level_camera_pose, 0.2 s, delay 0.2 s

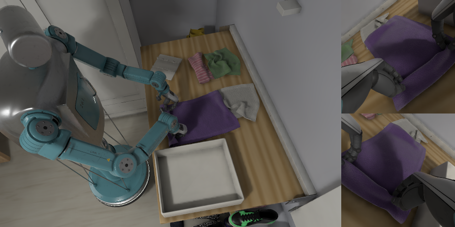R -94 1100 572, -41 91 5, 90 40 17, 1, tips 16 40 123, 21 56 124, 4 55 124. L -130 1099 741, -36 91 -19, -90 -40 -17, 3, tips 16 -38 123, 21 -55 124, 5 -57 124. Base. Camera 1915, -9 84 54, 99 11 0
R476775393459591505590540517001t500500500i500500500m500500500 L467775435464591481410460483003t500500500i500500500m500500500 B500500500

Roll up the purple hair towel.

R477776393458591504590541517000t501511496i499492497m500499500 L468776436463591481410460483000t500488496i499507497m500502499
